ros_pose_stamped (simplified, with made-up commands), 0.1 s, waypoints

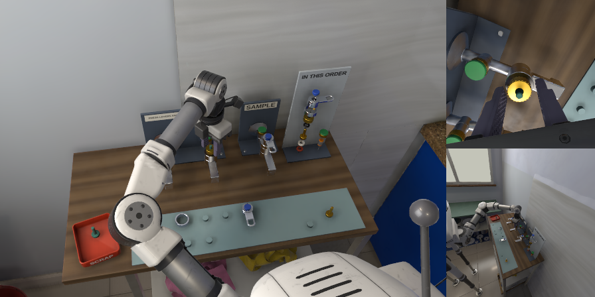R 766 -60 115, 0 -1 -100, -89 -45 1, 38. Base. Camera 116 164 924, 60 -24 -76, -34 -94 3
pose: {position: {x: 0.7662, y: -0.0595, z: 0.1149}, orientation: {x: 0.851, y: -0.526, z: 0.003, w: 0.005}}
gripper: {position: 0.0377}
base: {forward: 0.0000, left: 0.0000, turn_left: 0.000}

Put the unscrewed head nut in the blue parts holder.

pose: {position: {x: 0.7662, y: -0.0595, z: 0.1144}, orientation: {x: 0.728, y: -0.685, z: 0.002, w: 0.005}}
base: {forward: -0.0007, left: 0.0000, turn_left: 0.000}
